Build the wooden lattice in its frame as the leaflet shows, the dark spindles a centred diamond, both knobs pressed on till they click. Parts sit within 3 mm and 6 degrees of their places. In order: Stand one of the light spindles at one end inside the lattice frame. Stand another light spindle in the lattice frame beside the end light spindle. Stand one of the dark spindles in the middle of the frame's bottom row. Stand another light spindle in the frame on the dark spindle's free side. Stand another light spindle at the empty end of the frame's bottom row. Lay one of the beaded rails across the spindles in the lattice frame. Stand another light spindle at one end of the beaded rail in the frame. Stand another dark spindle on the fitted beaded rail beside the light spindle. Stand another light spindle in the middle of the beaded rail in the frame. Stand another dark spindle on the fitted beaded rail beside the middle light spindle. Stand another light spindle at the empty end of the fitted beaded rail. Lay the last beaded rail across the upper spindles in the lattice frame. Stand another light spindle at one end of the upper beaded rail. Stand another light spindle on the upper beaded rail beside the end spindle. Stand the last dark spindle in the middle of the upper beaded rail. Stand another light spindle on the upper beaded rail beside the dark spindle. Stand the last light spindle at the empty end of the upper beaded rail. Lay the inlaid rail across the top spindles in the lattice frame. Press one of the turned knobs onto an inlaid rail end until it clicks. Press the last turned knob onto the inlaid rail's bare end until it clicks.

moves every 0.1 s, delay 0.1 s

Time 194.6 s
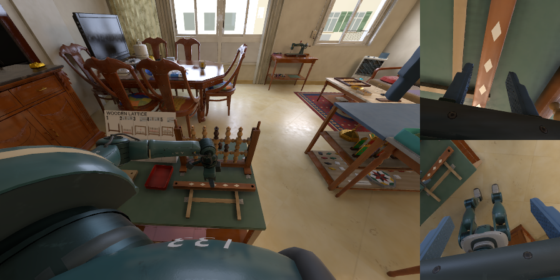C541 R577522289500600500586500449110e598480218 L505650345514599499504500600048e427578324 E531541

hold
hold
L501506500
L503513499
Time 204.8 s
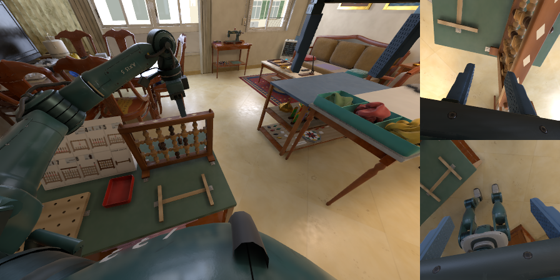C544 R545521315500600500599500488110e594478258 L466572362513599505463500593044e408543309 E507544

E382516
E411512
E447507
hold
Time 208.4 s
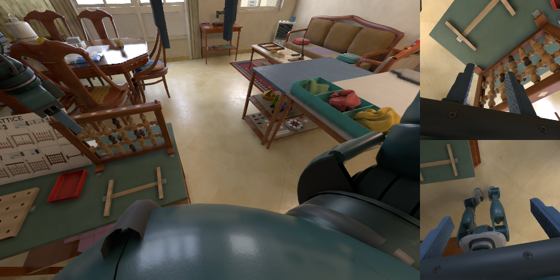C548 R494519326500600499591500541110e565477303 L403571326508599511420500560044e380542250 E476548

B504459557
B504459557
B504459556
B504460556
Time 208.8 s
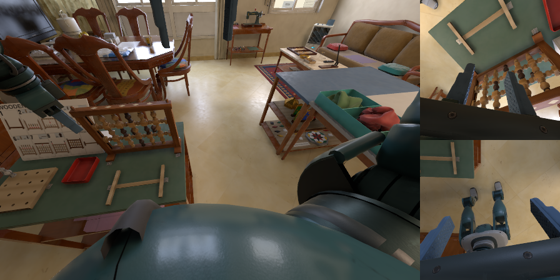C548 R494519326500600499591500541110e565477303 L403571326508599511420500560044e380542250 E476548

B504460555
B504461555
B504461554
B504462553
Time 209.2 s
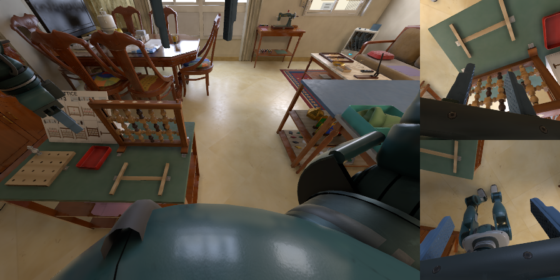C548 R494519326500600499591500541110e565477303 L403571326508599511420500560044e380542250 E476548

B504463551
B504464550
B503465548
B503466546
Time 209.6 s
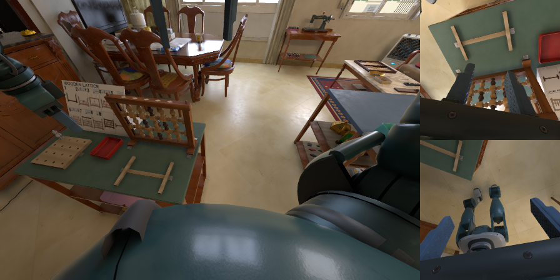C548 R494519326500600499591500541110e565477303 L403571326508599511420500560044e380542250 E476548

B503468544
B503470543
B503471540
B502473538
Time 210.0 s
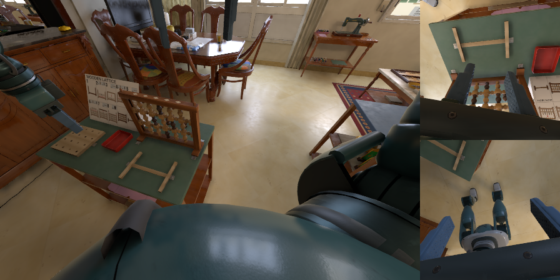C548 R494519326500600499591500541110e565477303 L403571326508599511420500560044e380542250 E476548

B502475535
B502477532
B502478529
B501481527
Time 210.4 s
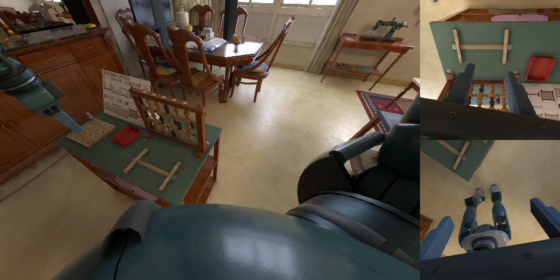C548 R494519326500600499591500541110e565477303 L403571326508599511420500560044e380542250 E476548

B501483524
B501485521
B501487518
B501490514
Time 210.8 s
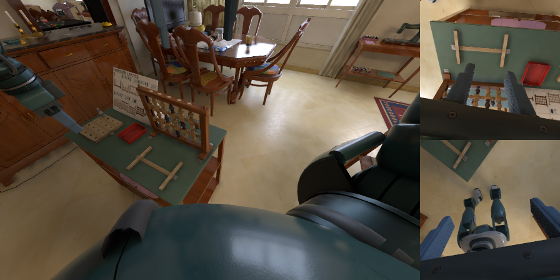C548 R494519326500600499591500541110e565477303 L403571326508599511420500561044e380542250 E476548

B501492511
B500494508
B500496505
hold
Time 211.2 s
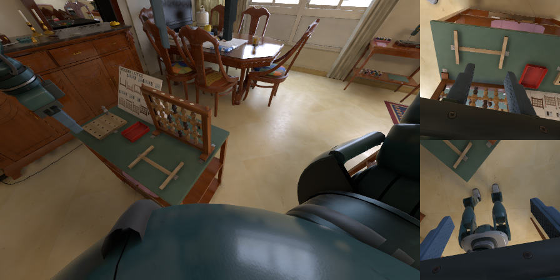C548 R494519326500600499591500541110e565477303 L403571326508599511420500560044e380542250 E476548

B500498502
B500496504
B500493507
B501490510
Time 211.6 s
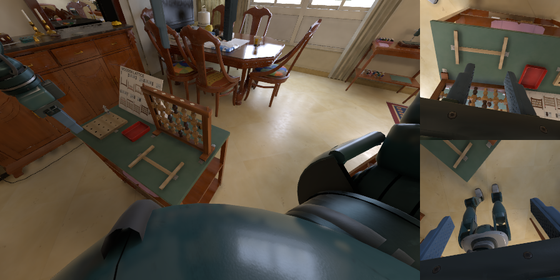C548 R494519326500600499591500541110e566477303 L403571326508599511420500560044e380542250 E476548

B501488512
B501485515
B501483517
B502480520
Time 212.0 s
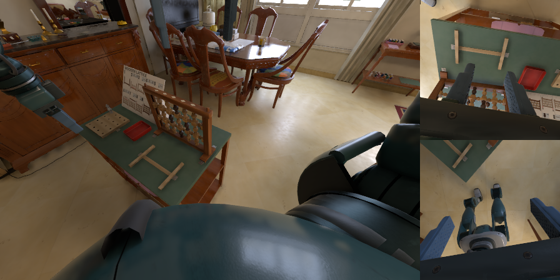C548 R494519326500600499591500541110e566477303 L403571326508599511420500561044e380542250 E476548

B502478522
B502476525
B502474527
B502471529
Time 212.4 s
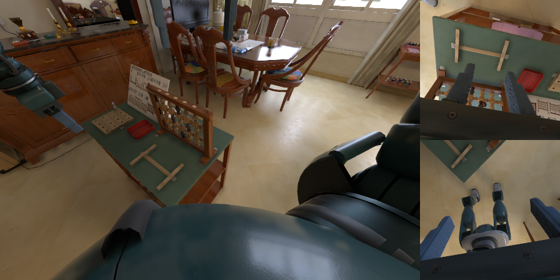C548 R494519326500600499591500541110e565477303 L403571326508599511420500561044e380542250 E476548

B503470530
B503468532
B503466534
B503465536
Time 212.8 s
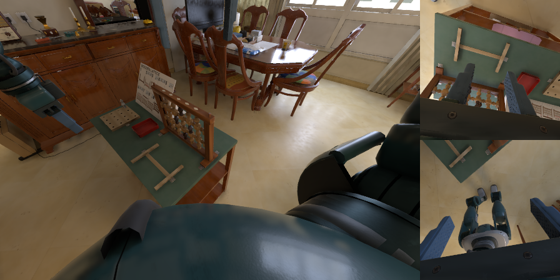C548 R494519326500600499591500541110e565477303 L403571326508599511420500561044e380542250 E476548

B504464537
B504463538
B504462539
B503461540
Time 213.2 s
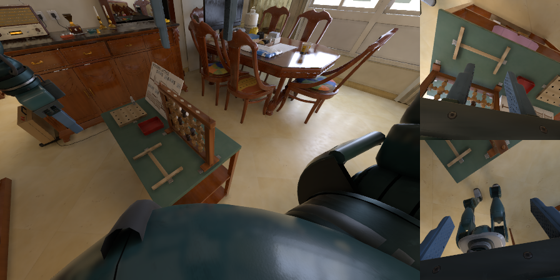C548 R494519326500600499591500541110e565477303 L403571326508599511420500560044e380542250 E476548

B503460540
B504459541
B504459541
B504459541
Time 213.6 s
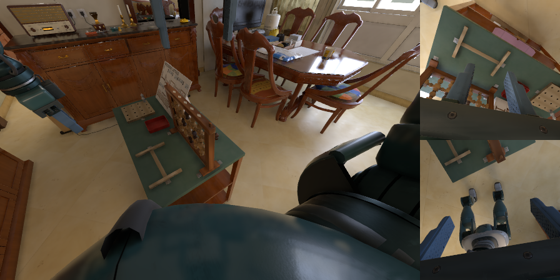C548 R494519326500600500591500541110e565477303 L403571326508599511420500560044e380542251 E476548

B504460541
B504460541
B504460540
B504461540
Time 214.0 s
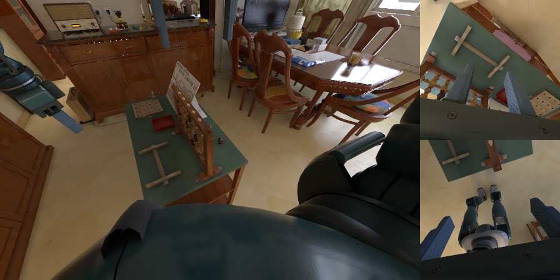C548 R494519326500600499591500541110e565477303 L403571326508599511420500560044e380542250 E476548

B504462539
L500500500 B504463538
B503463537
B503465536
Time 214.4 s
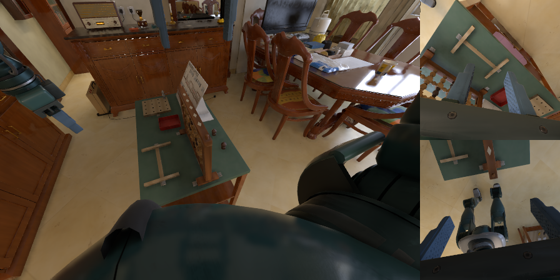C548 R494519326500600499591500541110e565477303 L403571326508599511420500560044e380542250 E476548

B503466534
B503468532
B503470530
B502472529
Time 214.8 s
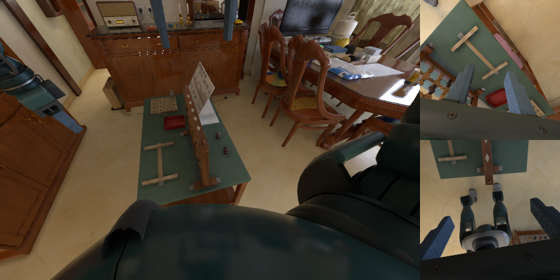C548 R494519326500600499591500541110e565477303 L403571326508599511420500560044e380542250 E476548

B502474527
B502476525
B502478522
B501480520
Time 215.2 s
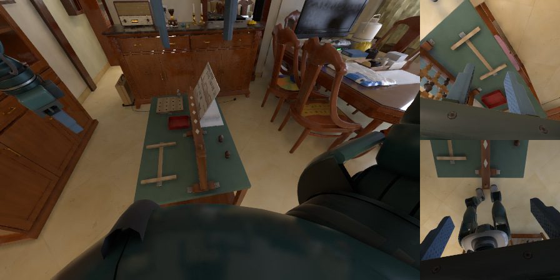C548 R494519326500600499591500541110e566477304 L403570326508599511420500561044e381542250 E476548

B501482518
B501485515
B501488512
B501490510
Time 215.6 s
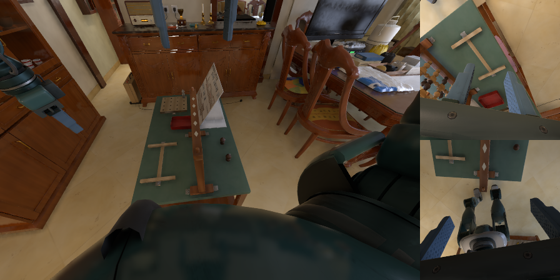C548 R494519326500600499591500541110e565477303 L403570326508599511420500561044e381542250 E476548

B501493507
B500496504
hold
hold
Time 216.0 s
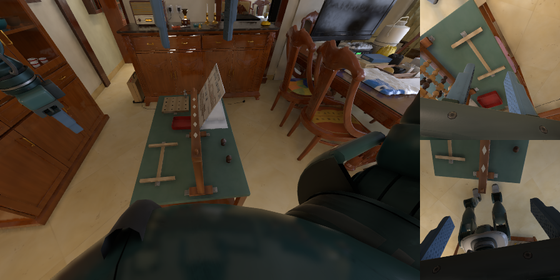C548 R494520326500600499591500541110e565477302 L403571326508599511420500561044e380542250 E476548

hold
hold
hold
R502508502501502500460
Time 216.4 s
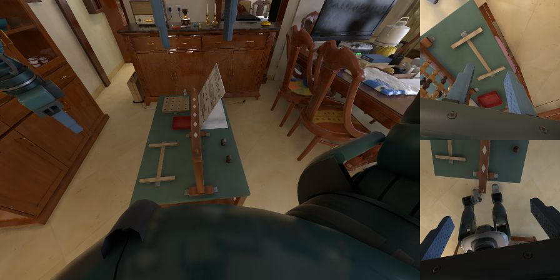C548 R494519326500600499591500541110e565477303 L403571326508599511420500561044e380542250 E476548

R505519504502503500460e510508508
R509532507503506501460e516515513
R512543510504508501460e520520516
R513549511505509501464e520522516
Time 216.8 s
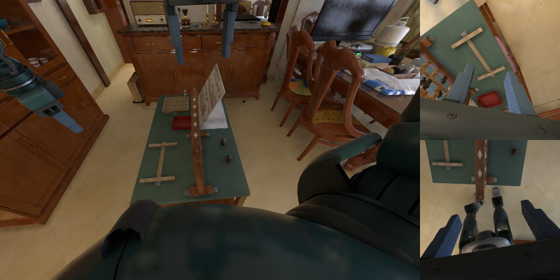C548 R497530329500600503594499535081e569480306 L403571326508599511420500561044e380542250 E476548

R513550511505509501500e518519512
R513550511505510502500e515515508
R514550512505510501500e514519511
R514550512505509501500e512523514
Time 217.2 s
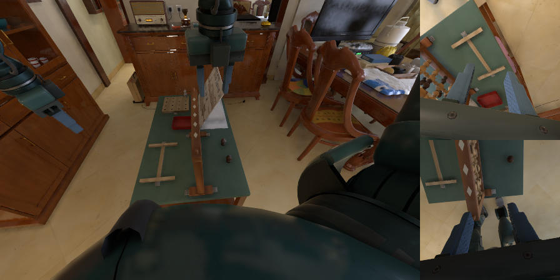C548 R503551333499599510598499521050e577488311 L403571326508599511420500561044e380542250 E476548

R513551512505509501500e511527515
R513550511505510501500e509529516
R513550511505510501500e509533516
R513550512505509500500e507535516
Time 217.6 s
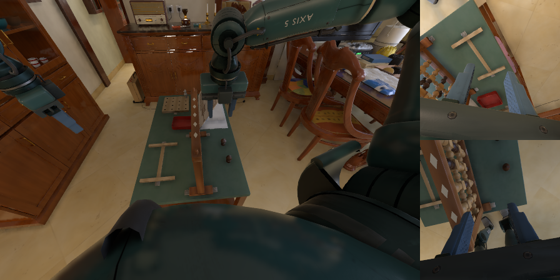C548 R509573338500598518600499507050e581499317 L403571326508599511420500561044e380542250 E476548

R513550513505509500500e506535514
R512550513506510500500e505536513
R512550512506510500500e503533511
R512550512505509500500e500536510
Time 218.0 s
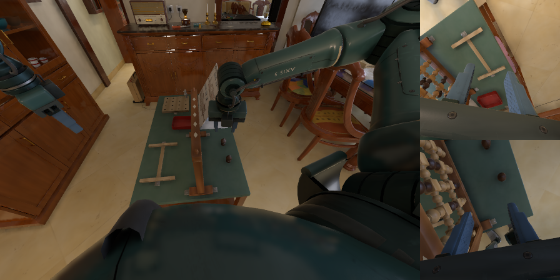C548 R514595344503597525600499493050e584514324 L403570326508599511420500560044e380542250 E476548

R512550513505509500500
R512550513505510499500e496533508
R511550513505510499500e494534507
R511550512506509499500
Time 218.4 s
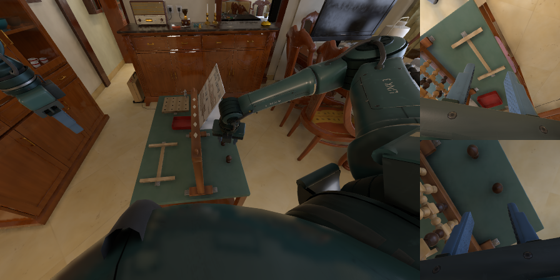C548 R519617349508595531598499478050e583529328 L403571326508599511420500561044e380542250 E476548

R511550512506509499500
R509550509505509499500
R506548507505509499500
R503538504504507500500
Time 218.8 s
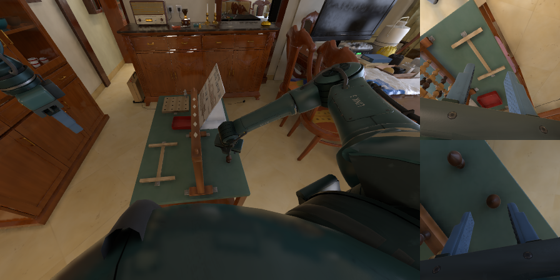C548 R523638353514592536594499465050e578542330 L403570326508599511420500560044e380542250 E476548

R501525501502505500500
R500512500
hold
hold
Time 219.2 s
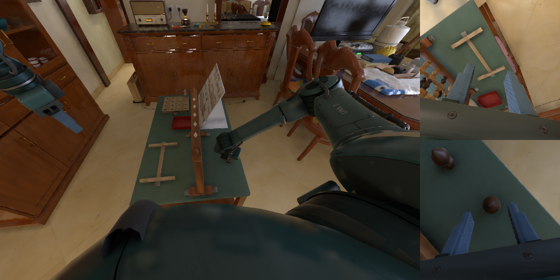C548 R524648354517591538591500459050e573549331 L403570326508599511420500561044e380542250 E476548

hold
R501506501
R502513502
R503520504
R504523507
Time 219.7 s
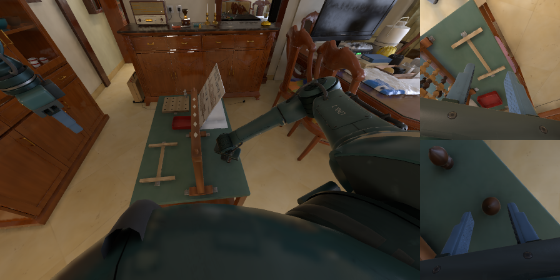C548 R524650354517591538591500459050e572551331 L403570326508599511420500561044e380542251 E476548

R504521508
R503515506
R501508503
R500502501501500500500
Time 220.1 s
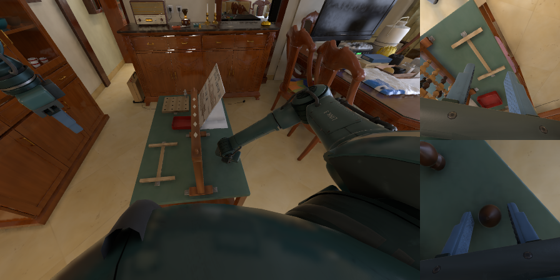C548 R526659357517591538591500460050e570556331 L403570326508599511420500561044e380542250 E476548

R500500500
R500500500500500500465
hold
hold
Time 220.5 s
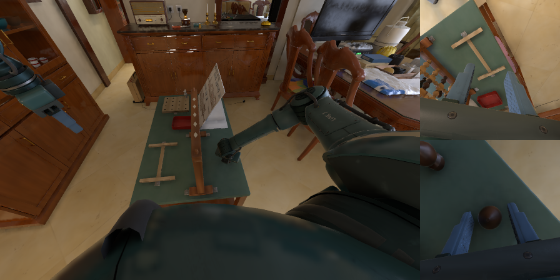C548 R526660357517591538591500459045e570556331 L403570326508599511420500561044e380542250 E476548

hold
hold
hold
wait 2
R500491500
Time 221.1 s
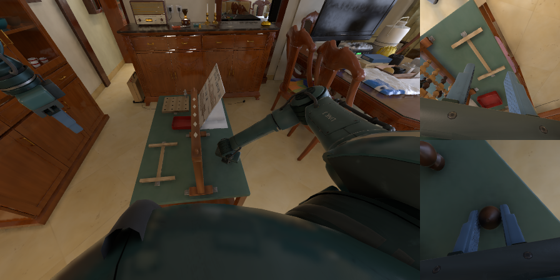C548 R526659357517591538591500459029e570556331 L403570326508599511420500561044e380542250 E476548

R500481500500499500500
R499467501500496500500e517484498
R497457504500493499500e520480497
R493452511500491499500e514474499
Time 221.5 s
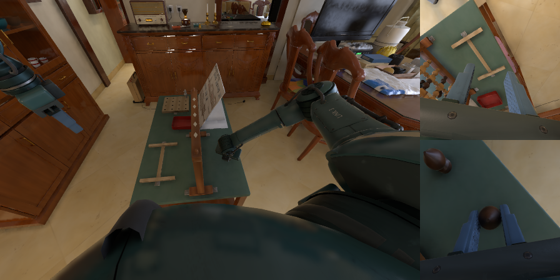C548 R526652357516591539593500462029e574552330 L403571326508599511420500561044e380542250 E476548

R488454517500491500500e508475500
R485456523500491500500e502477501
R483459526500490500500
R481459528500490500500
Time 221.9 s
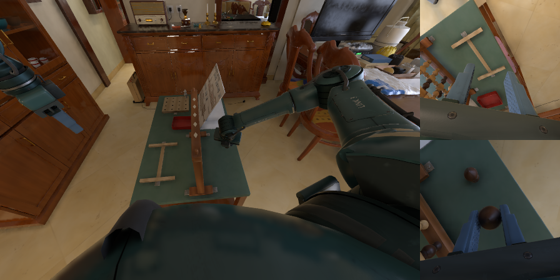C548 R522634363511591541596500473029e578542330 L403571326508599511420500561044e380542250 E476548

R481459528500491500500
R481459528500491499500
R481460528500490500500
R480460528500490500500
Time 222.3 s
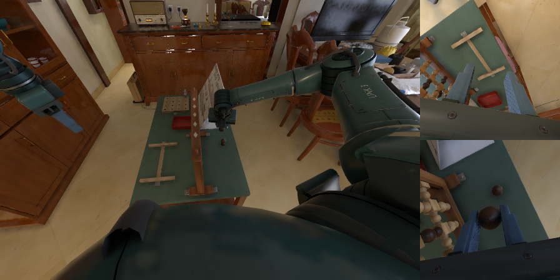C548 R513614376505591542599500489029e576534331 L403570326508599511420500560044e380542250 E476548

R480460528500491500500
R479460527500491500500
R478461527501490500500
R477462527501490500500
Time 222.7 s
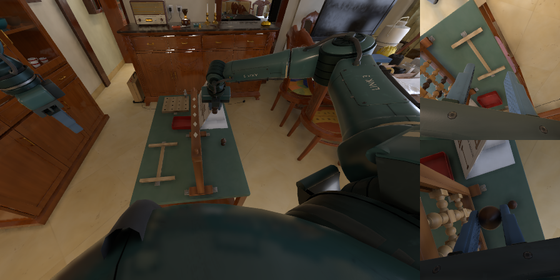C548 R504597388499591542600500503029e570528332 L403570326508599511420500561044e380542250 E476548

R475462527500490500500
R472463526500490500500
R470465525501490500500
R467471524501490500500
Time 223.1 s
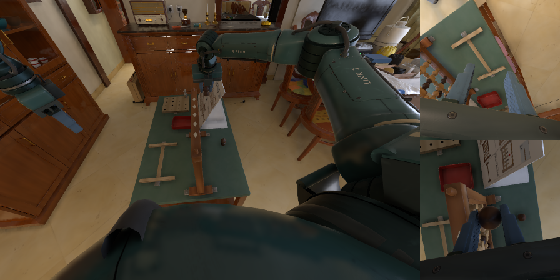C548 R493581399492591541598500518029e559524333 L403570326508599511420500561044e380542250 E476548

R467479522500490500500
R477496515500492499500
R490510507501494500500
R499510503
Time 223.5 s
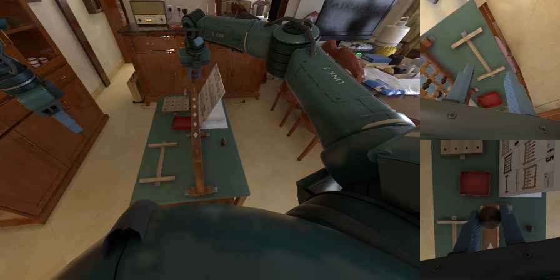C548 R481572407487591539595500530029e541524333 L403570326508599511420500560044e380542250 E476548

hold
hold
hold
R500502500
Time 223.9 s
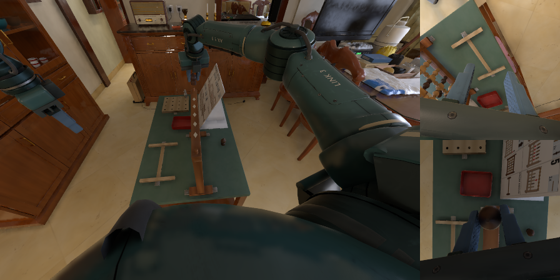C548 R480575409485591540594500534029e541526334 L403570326508599511420500561044e380542251 E476548

R500504499
R499506498
R499505498
R500505498
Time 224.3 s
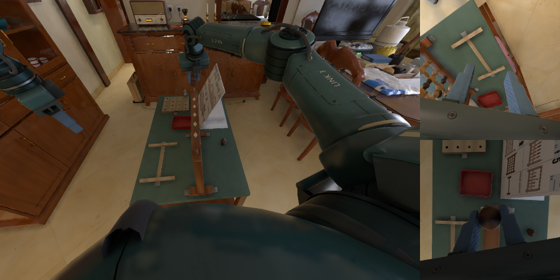C548 R479576408486591540594500534029e542526334 L403570326508599511420500561044e380542250 E476548

R500506498
R499506500
R499504503
R499504504
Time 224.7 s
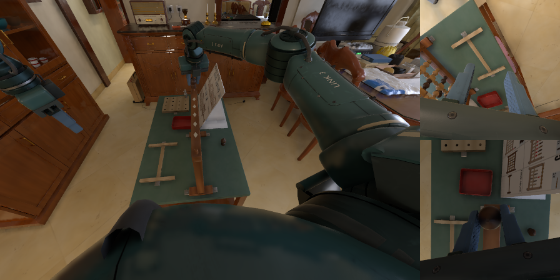C548 R479579407486591540594500534029e542527334 L403570326508599511420500561044e380542250 E476548

R500504501
R500505499
R500505499
R500506500
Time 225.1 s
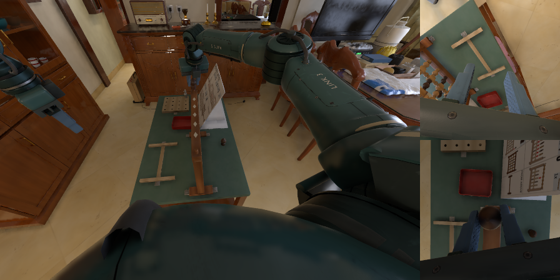C548 R479581408486591540594500534029e541528334 L403570326508599511420500561044e380542251 E476548

R500504500
R500502500
hold
hold
R500505500
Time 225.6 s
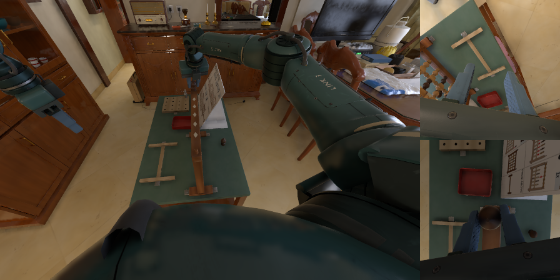C548 R479582408486591540594500534029e542529334 L403570326508599511420500561044e380542250 E476548

R500509500
R500512500
R500515500
R500516500498500499500
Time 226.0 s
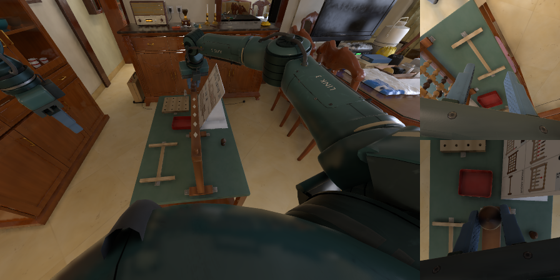C548 R479583409485590541594500534029e542530335 L403570326508599511420500561044e380542251 E476548

R500514500
R500510500
R500505500
R500502500
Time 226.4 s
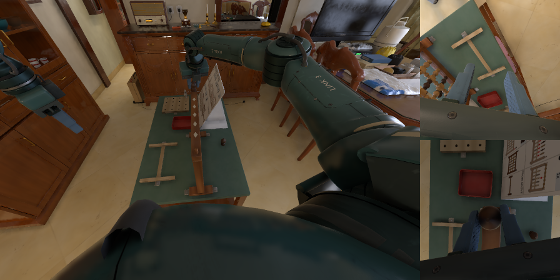C548 R479583409485590541594500534029e542530335 L403570326508599511420500561044e380542251 E476548

R500500500
R500499500
hold
hold
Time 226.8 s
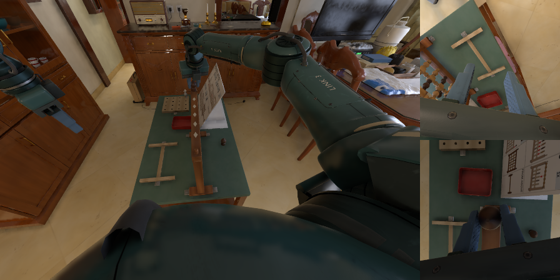C548 R479583408485591539594500534029e542530334 L403570326508599511420500560044e380542250 E476548

hold
R500499500500500499519
hold
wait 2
R500499499
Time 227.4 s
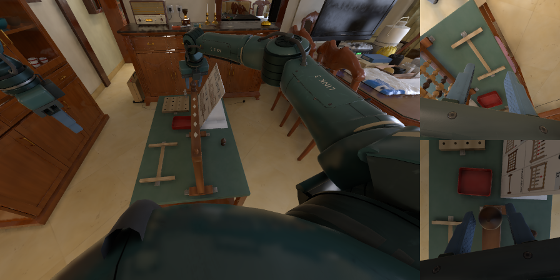C548 R479583408486591539594500534044e541529334 L403570326508599511420500561044e380542251 E476548

R501492496
R504485492
R514482484e528482499
R524487478500501500503
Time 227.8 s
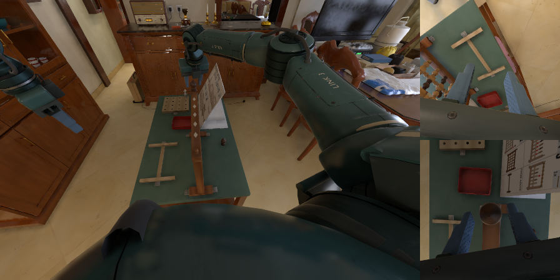C548 R480579406486591540594500534048e543527334 L403570326508599511420500561044e380542250 E476548

R534504476499502500500
R538523477499503500500
R538534480498503500500
R536537481498503500500
